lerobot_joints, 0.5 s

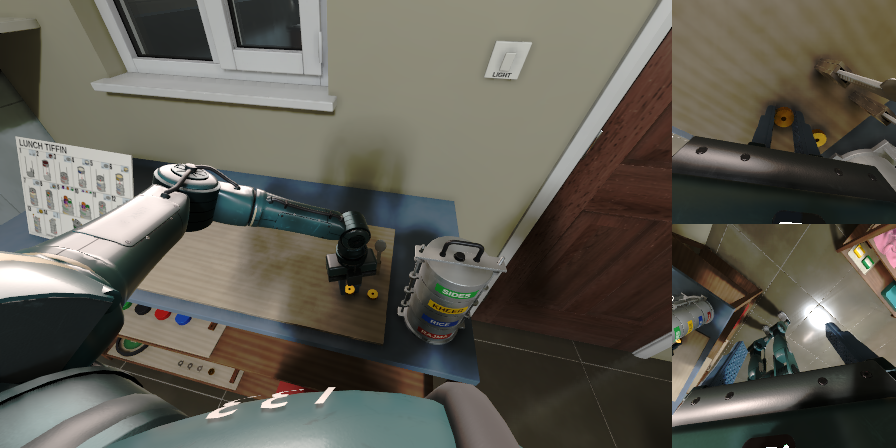R joints 165 93 -134 127 -72 116 -111, 281 -381 380, 0 1 -100, -48 -88 -1, 110. L joints 73 30 -106 82 77 -64 90, 478 153 25, 0 0 -100, 55 -84 0, 25. Torso joints 480. Base. Head 23 43. Camera 106 32 613, 67 29 -68, 39 -92 0
{"right_j1.pos": 164.7, "right_j2.pos": 92.5, "right_j3.pos": -133.8, "right_j4.pos": 127.2, "right_j5.pos": -71.8, "right_j6.pos": 115.5, "right_j7.pos": -111.2, "right_grip.pos": 100, "left_j1.pos": 72.7, "left_j2.pos": 29.8, "left_j3.pos": -105.6, "left_j4.pos": 81.6, "left_j5.pos": 77.2, "left_j6.pos": -64.3, "left_j7.pos": 90.1, "left_grip.pos": 23, "t1.pos": 479.9, "forward.pos": 0.0, "left.pos": 0.0, "turn_left.pos": 0.0, "pan.pos": 23.0, "tilt.pos": 42.9}

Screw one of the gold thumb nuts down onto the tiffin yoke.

{"right_j1.pos": 164.6, "right_j2.pos": 92.7, "right_j3.pos": -133.8, "right_j4.pos": 127.3, "right_j5.pos": -71.9, "right_j6.pos": 115.5, "right_j7.pos": -111.2, "right_grip.pos": 100, "left_j1.pos": 75.9, "left_j2.pos": 31.0, "left_j3.pos": -106.4, "left_j4.pos": 84.6, "left_j5.pos": 79.0, "left_j6.pos": -65.6, "left_j7.pos": 91.2, "left_grip.pos": 0, "t1.pos": 480.9, "forward.pos": 0.0, "left.pos": 0.0, "turn_left.pos": 0.0, "pan.pos": 22.8, "tilt.pos": 42.9}
